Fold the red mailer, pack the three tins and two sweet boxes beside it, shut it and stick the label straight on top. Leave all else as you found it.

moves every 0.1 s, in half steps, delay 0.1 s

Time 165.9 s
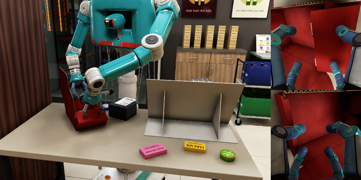C518 R424606547527583451465460415050t500468623i532500623m500532623r468500623e392560644 L448605503479583552588540473091t500553623i552500623m500448623r448500623e520531502

R501516503 L504492479502494501500
R502518501 L504498479502492501500
R502520501 L505500477502492501500
R502522504 L504500479502492501500
R503520507r494500502 L502502482502492501500
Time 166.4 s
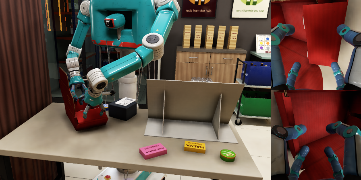C518 R424609546526583450466459415049t500470623i532500623m500532623r474500621e393560643 L449604497474581552589541480093t500553623i553500623m500447623r447500623e520531502

Rr492500503 L500508488
R502518508t500497500r491500503 L500514493500498500500
Rt500497501r490500504 L499514497500498500500
Rt500496501r489500504 L499516497500498500500
Rr487500503 L498518499
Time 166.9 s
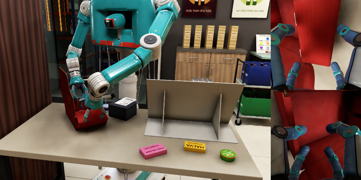C518 R424609546525583450466459415049t500470623i532500623m500532623r474500622e393560643 L449608495472581552589542483093t500553623i553500623m500447623r447500623e517532504

R502518508502498497500t500496501r486500503 L496524502
Rr485500503 L496530507
Rt500495501r485500503 L490520515
Rr484500503 L487504520t500498500i499500500m500501500r501500500
Rt500494501r483500503 L490496520t500499500
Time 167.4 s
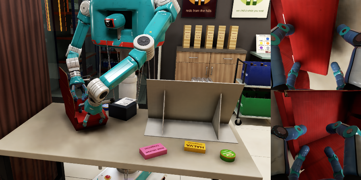C518 R424609546526583450467459415049t500470623i532500623m500532623r473500622e393560643 L447614498472581552589542483092t500553623i553500623m500447623r447500623e511534508

Rr482500503 L492494516t500497500i497500500m500503500r503500500
Rr481500503 L489492517498500499500t500491500i488500500m500512500r511500500
Rt500494502r481500503 L489492517497500498500t500482498i475500497m500525497r525500497
Rr480500502 L490492520495498497500t500472495i462500491m500538491r538500491
Rt500496501 L489492521493500496500
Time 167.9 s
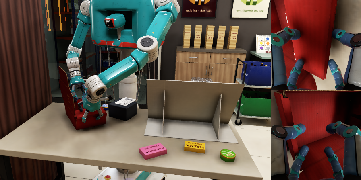C518 R424609546526583450467459415052t500467624i532500623m500532623r470500624e393560643 L445612502473583549590540482051t500535622i530500621m500470621r468500621e515535507

L488496523488500493500t500486497i481500494m500519494r521500493
R497520508t500498500r482500501 L487498520480500490500t500511503i519500506m500480506r482500505e503488488
Rt500499500 L485502524475502487500t500522504i536500507m500464507r468500505
L487504520472502485500t500509504i522500507m500478507r478500506
Rt500502499i499500500m500499500r492500501 L491506511472500485500t500509501i513500501m500488501r482500501
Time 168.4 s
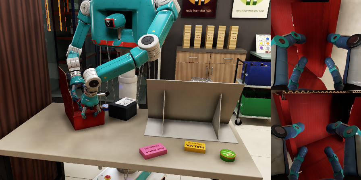C518 R424609546525583450467459415054t500465624i532500623m500532623r468500624e393560643 L443613507483593532593526475068t500539623i541500624m500458624r456500624e516532504

Rt500506498i493500499m500494499r504500499 L494506506473500486500t500512500i508500499m500493499
Rt500510497i488500497m500489497r511500497 L497502505485500490500t500514499i507500499r497500499
Rr510500497 L498498503t500512499
Rt500504500i496500499m500496499r503500500 L500498500
Rt500494502i509500503m500508503r489500504 Lt500502500
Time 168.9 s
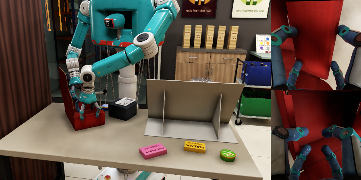C518 R423610546525583450467459415034t500475621i522500620m500522620r480500619e392560643 L442614507489597520595516473089t500554622i548500623m500452623r450500623e513530505

Ri510500503r485500505 Lt500496501
Rr484500504 Lt500495501r502500500
Rt500495501r484500503 L499498502498500499500
R503520507r483500503 L493500503495502497500t500497500
R500524507t500496501r483500503 L488502504492504495500t500497500
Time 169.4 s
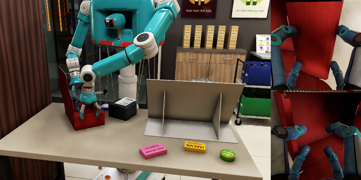C518 R424610546525583450467459415049t500469623i531500623m500531623r474500622e393560643 L442614507490598519595515472086t500551623i549500623m500451623r451500623e512530505

Rr482500503 L492512502490502496500t500497500
Rr481500503 L496524500494500499500t500499500i499500500m500501500r502500500
Rr480500503 L499526497495500497500t500491500i486500499m500514499r513500499
Rr480500503 L502522497t500482498i473500496m500527496r526500496
Rt500496501r479500503 L502518497t500472494i461500488m500539488r539500488
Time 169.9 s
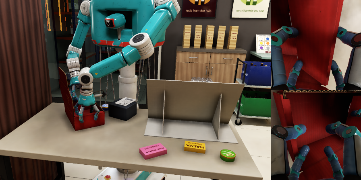C518 R424610546525583450467459415049t500469623i531500623m500531623r473500623e393560643 L441620507493599513595510471066t500542623i537500622m500462622r460500623e508532509

Rr478500502 L501516498502500501500t500479494i471500490m500528490r531500489
Rr478500502 L498512503505500503500t500482495i482500494m500517495r526500491
Rt500500499r478500502 L495510508508500503500t500492498i495500500m500505500r517500495
R497526508t500501500r478500502 L494510510508502503500t500499501i504500504m500496504r508500499
Rt500502500r477500502 L494510513t500507504i514500507m500486507r497500503
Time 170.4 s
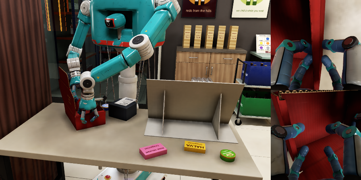C518 R424610546524583450467459415052t500466623i531500623m500531623r471500623e393560643 L442623505492599515595512472019t500521619i512500616m500488616r478500618e507533510

Rt500502500r477500501 L494512513506502501500t500514505i523500507m500477507r487500505
L495510508t500510504i518500505m500482505r490500504
Rr476500501 L496506502503500502500t500507501i514500502r492500502
L498506499503500502500t500501500i503500501m500499501r498500501
Rr476500501 L499506497t500493498i489500498m500510498r510500498
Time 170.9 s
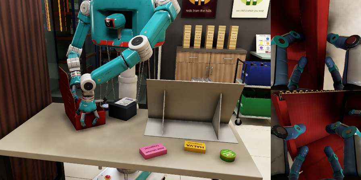C518 R424610546524583450467458415050t500468623i531500623m500531623r470500623e393560643 L442625506490598518595515472053t500534623i535500623m500467623r466500623e506535513

Rr476500501 L500504496498500499500t500483495i475500492m500523492r523500492
L500500496486500492500t500475489i464500482m500535482r535500483
Rr475500501 L500498496477500488500t500474486i466500478m500533479r537500477
R496526507 L498498496484502492500t500484491i481500489m500519489r528500483
L501498491493502500500t500486494i482500490m500517490r526500485
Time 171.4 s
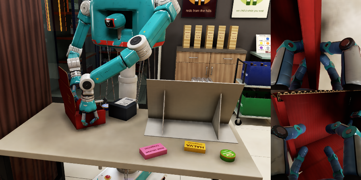C518 R424610546524583450467459415050t500468623i531500623m500531623r469500623e393560643 L443626504496600507595506470011t500515617i510500615m500490615r482500619e505534513

L502498489488500519500t500488495i483500491m500516492r525500486
L502498489481500538500t500489495i484500492m500515492r523500487
L504496490478502547500t500492496i488500494m500511494r518500489e586506457
L503494492476502553500t500497499i493500497m500507496r511500493e585510470
L501494494476502558500t500501501i498500499m500502498r505500497e593536499
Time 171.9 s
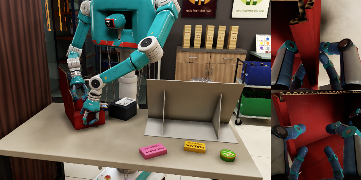C518 R424610546524583450467458415050t500468623i531500623m500531623r469500623e393560643 L442625503463592491589532467012t500514618i511500617m500489619r485500620e522536505

L501500494481502542500t500504502i501500501m500499499r500500499
L500510496490502520500t500506502i504500502m500497500r496500501
Rr477500501 L500514496t500506502i505500502m500495501r493500502
L501518498i506500503m500494503r495500502
L500520496t500495498i494500497m500506498r508500497
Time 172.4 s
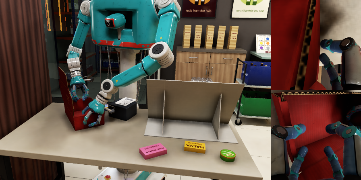C518 R425610546525583450467458415050t500468623i531500623m500531623r468500623e393560643 L441625503446583485581546463024t500521621i517500620m500483620r480500621e530541507

Lt500482492i478500487m500522488r524500487
Lt500476486i469500477m500531477r532500477
Rr478500501 Li473500480r528500479
Lt500484489m500526480
hold
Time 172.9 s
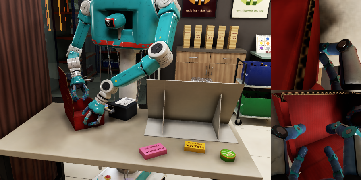C518 R425609546525583450468458415050t500468623i531500623m500531623r468500624e393560643 L441626503447584486582545463011t500513618i511500618m500489618r485500619e529540507

hold
R494522510 L500520496t500488493i481500487m500519487r521500487
R494518510r479500501 L501526494t500496498i494500497m500506497r507500497
R492518509 L501530494t500501500i501500500m500499500r499500500
L503532492t500501500i501500500m500499500
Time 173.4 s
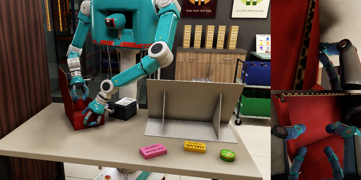C518 R425609546526583450468458415050t500468623i531500623m500531623r466500624e393560643 L441626503448584486582545463012t500513618i512500619m500488619r485500619e529540507

Rr482500501 L503532492t500501500r499500500
hold
Rr483500500
hold
Rr483500500
Rr483500500
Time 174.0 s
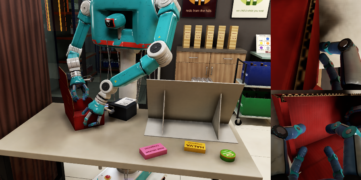C518 R425609546526582450468458415050t500468623i531500623m500531623r468500624e393560643 L442626503449585486582544464015t500514618i513500619m500486619r484500619e528540507

Rr483500500 Lt500502500i501500500m500500499r498500500
L503530492
Rr483500500 L504532490t500504501i503500500m500498500r496500501
Rr483500500 Li503500500m500497500r498500500
Rr483500500 L503534488i503500500r499500500
Lt500500501i503500500m500497500r499500500
Lt500503501i506500502m500494502r497500501
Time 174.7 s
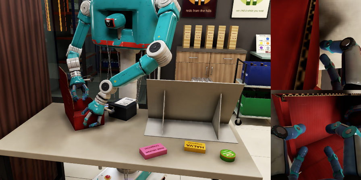C518 R425609546526582449468458415050t500468623i531500623m500531623r469500623e393560643 L442627503450586487583543464022t500519619i517500619m500483619r481500620e527539506

Lt500503501i505500502
Rr483500501 Lt500505502i506500503m500494503r495500502
Lt500505502i505500502m500495502r495500502
L504530490t500508502i508500502m500492502r493500502
L503514492
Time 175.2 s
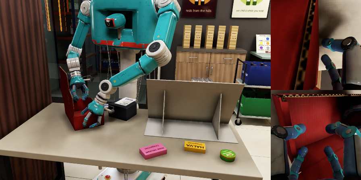C518 R425609546526582450467458415050t500468623i531500623m500531623r469500623e393560643 L442627503451586487583542464035t500524622i524500622m500476622r475500622e527539506

L501496494t500505501i505500501m500494501r495500501
L500486496t500505501i505500501m500495501r495500501
L501482498
L498484499497500508500i503500500
Rr483500502
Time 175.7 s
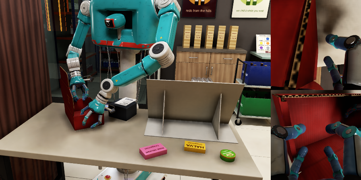C518 R424609546525583450467459415050t500468623i531500623m500531623r468500623e393560643 L442624502447583484581545463051t500532623i532500623m500468623r468500623e532541506

L498498499
hold
hold
hold
Rr484500501 L498500499
L497500498
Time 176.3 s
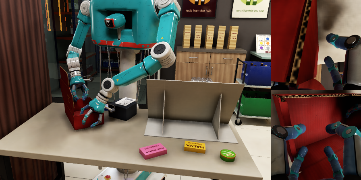C518 R424609546525583450467459415050t500468623i531500623m500531623r468500624e393560643 L442623502445582484581546463052t500533623i533500623m500468623r468500623e532541507

hold
hold
hold
L498478499504500490500t500499500i499500500m500501500
Rr485500501 L496454500510498480500
L497436501512498472500
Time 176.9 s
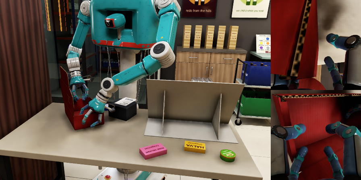C518 R424609546525583450467459415050t500468623i531500623m500531623r468500624e393560643 L442620502449585486583543464051t500532623i533500623m500468623r468500623e530536503

L501430503518500467500
L502444508531504472500
L500464514544506483500
L499480516553506491500
L500488519555508494500
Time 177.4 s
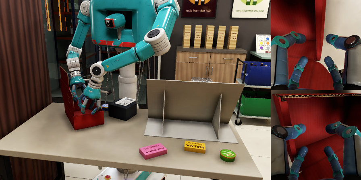C518 R424609546525583450467459415050t500468623i531500623m500531623r469500623e393560643 L443607505470595512590532472050t500532623i532500623m500469623r468500623e524525497

L499492521550508498500
L498494518540506499500
L498500511529504499500
L499508506517502499500
L501516503
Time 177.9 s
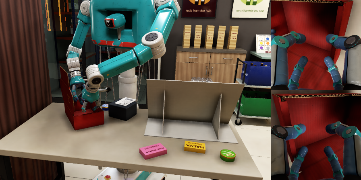C518 R424609546525583450467459415050t500468623i531500623m500531623r469500623e393560643 L443606509474584548590540480050t500532623i532500623m500469623r468500623e519530502

L500522500
L500524500
L499526502r499500500
L503530499
L506532499t500503501r494500502
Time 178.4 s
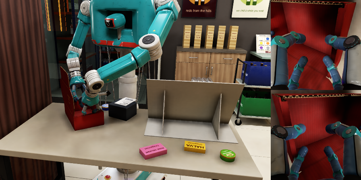C518 R424609546526583450467459415050t500468623i531500623m500531623r469500623e393560643 L442610510473583549589540481046t500528622i532500623m500469623r474500621e517532505

L508530498t500506501r491500503
Lt500507502r489500504
Lt500509502r487500505
Lt500510503r485500505
R496514507 L508522498t500511503r484500505
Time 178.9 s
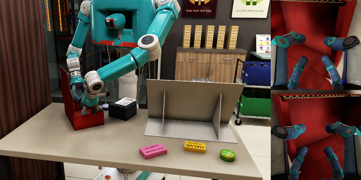C518 R424609546526583450467458415050t500468623i531500623m500531623r469500623e393560643 L442611510473583548589540481044t500527622i532500623m500469623r476500620e517533505

R496496507 L509504501t500512503r482500505
R496476507505504496500t500497500i504500500m500504500r481500501 L508480505t500516502i503500500m500497500r477500504
R502456504504504498500t500488500i512500500m500512500r475500498 L514456511501502498500t500524500i511500500m500488500r468500501
R518448504505498503500t500486500i514500500m500514500r477500496 L528444520498506499500t500522498i514500500m500486500r469500497
R544464516516490512500r496500499 L557456538488516497500t500507499m500488500r491500498e560466460
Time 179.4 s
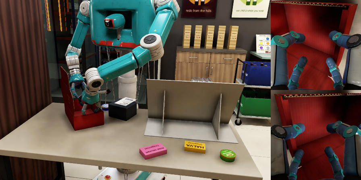C518 R424605547526584452466461414058t500464624i535500624m500535624r452500625e392560643 L443606511474584549590539480063t500542624i535500623m500465623r457500625e521531501

R567490528526486519500r507500500 L584478554476526497500t500497500r505500499e566464461
R580502534531482522500r512500501 L604492564470534495500t500493501r511500500
R584504536535480524500 L611498567468538494500t500496500
R584506538535480524500 L613498568466538493500t500498500
R583508537533480523500r502500500 L612500570465538492500r502500500
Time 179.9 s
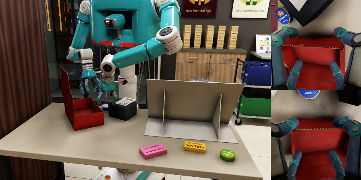C518 R444602556513597479486481403079t500454623i545500623m500545623r452500623e401563627 L470601527489595530581526447079t500547623i546500623m500454623r452500623e541521492

R571516530528484520500 L614500571465540492500
R555524522523486516500 L618502568466538493500
R533530516514492508500 L618504559473530495500
R512528507505498503500 L621506547480522497500
R502518504 L629512535489512498500
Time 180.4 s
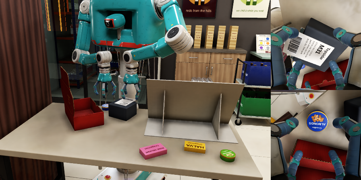C518 R458609563500600500499500400079t500454623i546500623m500546623r453500623e412564618 L502602543499600503560503420079t500546623i546500623m500454623r454500623e552523494

L626518524
L600528517
R500498500 L566538511
L530542505
L509538501
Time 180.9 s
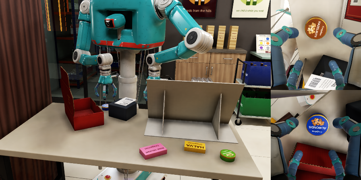C518 R458610563500600500499500400079t500454623i546500623m500546623r453500623e412564618 L528610549500600500557500418079t500546623i546500623m500454623r454500623e571525499

L500522500
hold
hold
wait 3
L502498501
hold
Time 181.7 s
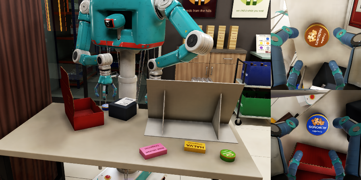C518 R458610563500600500499500400079t500454623i546500623m500546623r453500623e412564619 L528614549500600500557500418079t500546623i546500623m500454623r454500623e570526500

hold
L502498501
hold
R502502501i499500500m500499500r501500500 L500500500t500499500i498500500m500502500r502500500
R503522499t500504499i493500499m500493499r507500499 L501518498i499500500m500501500r501500500
R506542499t500500499i499500500m500499500r501500500 L499538497i500500501
R504554500t500501500i501500500m500501500 L499550497i501500500
R504558500t500499500 L499552497e484524511
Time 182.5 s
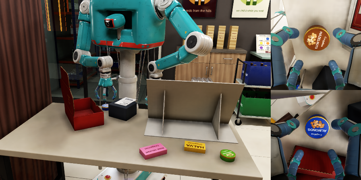C518 R459615562500600500499500400073t500456623i542500623m500542623r457500623e413564619 L528618548500600500557500418078t500546623i545500623m500455623r454500623e570528501

R504548500r499500500 L498540499
R502532501 L500528500
R501516503 L502514501
hold
R500498500
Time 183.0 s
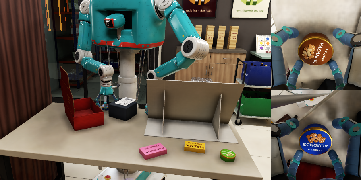C518 R459627562500600500499500400077t500455623i545500623m500545623r455500623e415564619 L528629548500600500557500418078t500546623i546500623m500455623r454500623e567533503

Rt500504500i496500500m500496500r504500500 L500498500t500496500i496500500m500504500r504500500
Rt500512500i488500500m500488500r512500500 Lt500488500i488500500m500512500r512500500
R500500500t500512500i488500500m500488500r512500500 L500500500t500488500i488500500m500512500r512500500
Rt500512500i488500500m500488500r512500500 Lt500488500i488500500m500512500r512500500
Rt500509500i491500500m500491500r509500500 Lt500492500i488500500m500511500r511500500
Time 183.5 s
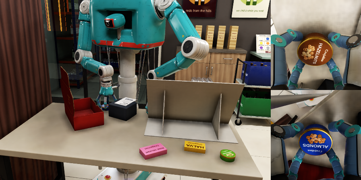C518 R459627562500600500499500400054t500467623i534500623m500534624r466500623e415564619 L528629548500600500557500418054t500533623i535500623m500466624r466500623e567533503

Rt500503499i494500498m500494498r506500498 Lt500499500i499500500m500501500r505500500
Rt500507497i488500496m500487496r512500496 Lt500496498i496500498m500505498r504500498
Rt500511496i483500494m500482494r517500494 Lt500491497i489500496m500512496r510500496
Lt500486495i482500494m500519493r516500494
Ri484500495 Li482500495m500519494r517500495
Lt500487496i482500495
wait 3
R502468501 L499472502
R500436500 L499440502
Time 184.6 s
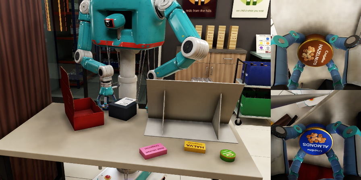C518 R459626562500600500499500400052t500468623i532500623m500533623r467500623e414564619 L528628548500600500557500418051t500532623i533500623m500467623r469500623e568532503

R498406499e483496489 L488414500
R493392496 L471402498
R463414477499510502500 L445408487500494500500
R424452455498520503500 L426428471500488500500
R400478440497526505500 L407458449500478500500
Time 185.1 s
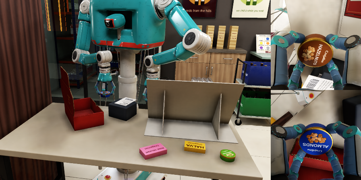C518 R454604559499600499494499400052t500468623i532500623m500533623r467500623e409562615 L519606546500600500560500420051t500532623i533500623m500467623r469500623e563522495

R390492434496528507500 L396486433500470500500e435482476
R403498440497524505500 L396498426500468500500
R420498450497520505500 L397496427500468500500
R445502468498514503500 L412496436500472500500
R468506483499510502500 L428496448499478502500
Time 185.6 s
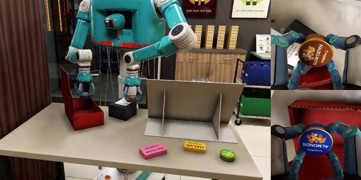C518 R428602543495600497472496404052t500468623i532500623m500533623r467500623e401558610 L492602527501600500579500439051t500532623i533500623m500467623r469500623e546519491

R487504494 L448498463499484502500
L467498477499488502500
R502498501499500502500 L484498488
R502498501
hold
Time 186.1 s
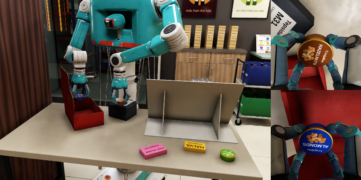C518 R425604541494600497469495405052t500468623i532500623m500533623r467500623e400558610 L481603519500600500586500449051t500532623i533500623m500467623r469500623e542519491

hold
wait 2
L502498504
hold
hold
L502496501
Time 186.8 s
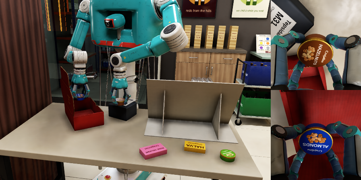C518 R425604541494600497469495405052t500468623i532500623m500533623r467500623e400558610 L482603520500600500586500449051t500532623i533500623m500467623r469500623e542519491

hold
R502500501
R500520500506500501500
R500544500512500503500
R501560498511500502500
R502568501 Lm501518494
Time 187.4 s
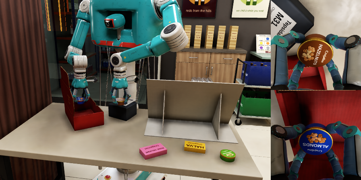C518 R425613541492600504469501405052t500468623i532500623m500533623r467500623e403558607 L482603519500600500586500449051t500532623i533500623m500467623r469500623e542519491

R501560503 Lm501518494
R502546504 Lm501518494
R502532501 Lm501518494
R500524500t500508498i488500497m499487496r512500497 Lm501518494
R500512500t500503499i496500499m500496499r504500499 Lm501518494
